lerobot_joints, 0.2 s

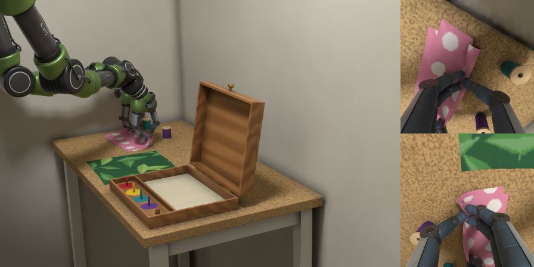R joints -41 28 59 -30 -58 -129, 563 139 36, -1 0 -100, -100 1 1, 0, tips 0 -8 143, 12 5 145, -12 3 145. L joints 4 7 88 -12 -57 -161, 572 277 34, 0 0 -100, 94 34 0, 0, tips 0 -1 140, 12 -13 146, -12 -14 145. Torso joints 693. Base. Camera -207 -1910 674, 41 87 -28, 90 -44 -4
{"right_j1.pos": -41.2, "right_j2.pos": 27.7, "right_j3.pos": 58.6, "right_j4.pos": -30.2, "right_j5.pos": -58.2, "right_j6.pos": -128.8, "right_grip.pos": 0, "right_thumb_x.pos": 0.0, "right_thumb_y.pos": -7.6, "right_thumb_z.pos": 143.0, "right_index_x.pos": 11.5, "right_index_y.pos": 5.1, "right_index_z.pos": 144.7, "right_middle_x.pos": -11.5, "right_middle_y.pos": 3.4, "right_middle_z.pos": 145.4, "left_j1.pos": 4.1, "left_j2.pos": 6.5, "left_j3.pos": 88.5, "left_j4.pos": -12.1, "left_j5.pos": -56.6, "left_j6.pos": -161.3, "left_grip.pos": 0, "left_thumb_x.pos": 0.0, "left_thumb_y.pos": -1.5, "left_thumb_z.pos": 139.8, "left_index_x.pos": 11.5, "left_index_y.pos": -12.7, "left_index_z.pos": 145.5, "left_middle_x.pos": -11.5, "left_middle_y.pos": -14.0, "left_middle_z.pos": 145.1, "t1.pos": 693.2, "forward.pos": 0.0, "left.pos": 0.0, "turn_left.pos": 0.0}

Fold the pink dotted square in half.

{"right_j1.pos": -40.6, "right_j2.pos": 29.2, "right_j3.pos": 54.2, "right_j4.pos": -31.0, "right_j5.pos": -55.3, "right_j6.pos": -127.5, "right_grip.pos": 0, "right_thumb_x.pos": 0.0, "right_thumb_y.pos": -5.2, "right_thumb_z.pos": 140.5, "right_index_x.pos": 11.5, "right_index_y.pos": 5.6, "right_index_z.pos": 143.2, "right_middle_x.pos": -11.5, "right_middle_y.pos": 3.4, "right_middle_z.pos": 143.4, "left_j1.pos": 4.2, "left_j2.pos": 7.8, "left_j3.pos": 85.2, "left_j4.pos": -12.4, "left_j5.pos": -54.4, "left_j6.pos": -160.7, "left_grip.pos": 0, "left_thumb_x.pos": 0.0, "left_thumb_y.pos": 3.0, "left_thumb_z.pos": 140.8, "left_index_x.pos": 11.5, "left_index_y.pos": -8.7, "left_index_z.pos": 143.5, "left_middle_x.pos": -11.5, "left_middle_y.pos": -10.5, "left_middle_z.pos": 143.6, "t1.pos": 693.2, "forward.pos": 0.0, "left.pos": 0.0, "turn_left.pos": 0.0}
